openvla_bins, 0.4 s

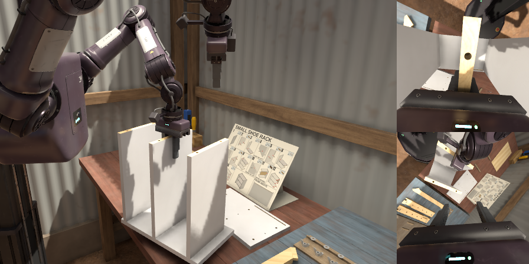R 52 -154 802, 4 74 67, 9 -67 74, 66. L -86 72 978, -2 95 31, -79 -21 58, 16. Base. Camera 711, 1 -95 -31

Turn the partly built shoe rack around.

128 128 128 128 128 128 151 131 131 120 126 177 143 0 128 128 128
